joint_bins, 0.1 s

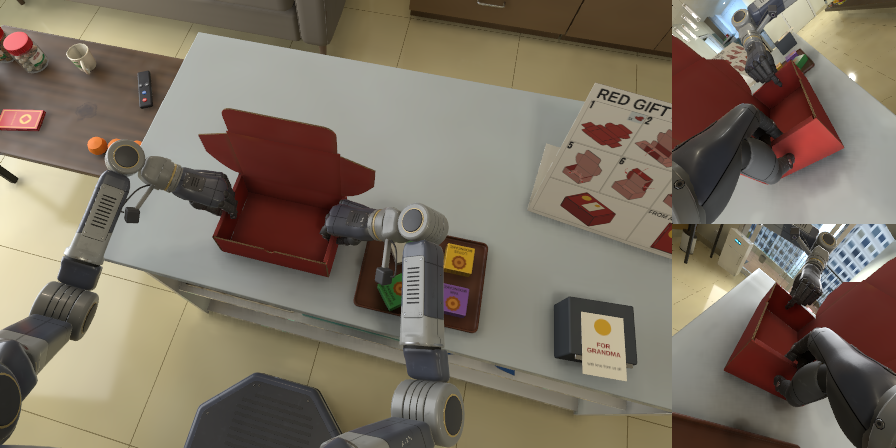R joints 39 47 -55 67 88 -81 -75, 527 -121 59, 3 27 -96, 8 96 27, 0, tips 15 38 122, 18 57 124, 7 45 63, -10 43 56, -22 42 51. L joints 29 40 -35 68 74 -91 -76, 525 119 59, 3 -27 -96, -8 96 -27, 0, tips 15 -36 122, 17 -55 123, 7 -45 63, -10 -43 56, -22 -42 51. Torso joints 588. Base. Camera 202 -251 952, 37 14 -92, 26 -96 -4

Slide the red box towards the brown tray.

128 127 128 128 127 129 127 2 128 128 128 128 128 128 128 128 128 128 128 128 128 128 128 128 127 128 126 129 128 127 0 128 128 128 128 128 128 128 128 128 128 128 128 128 128 128 128 128 128 128
